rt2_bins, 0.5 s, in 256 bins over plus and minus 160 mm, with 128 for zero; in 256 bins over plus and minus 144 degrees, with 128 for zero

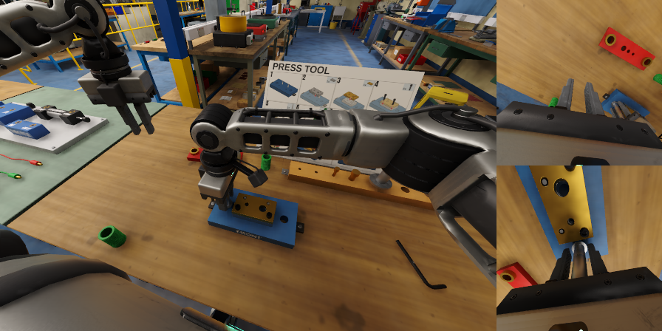R 316 153 50, 0 1 -100, -100 -5 0, 32. L 360 380 182, 0 0 -100, 41 -91 0, 22. Base. Head 19 46. Camera 116 26 409, 66 22 -72, 32 -95 0

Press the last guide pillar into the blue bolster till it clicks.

0 129 126 213 128 128 128 180 128 128 128 128 128 128 204 128 128 128 128 128
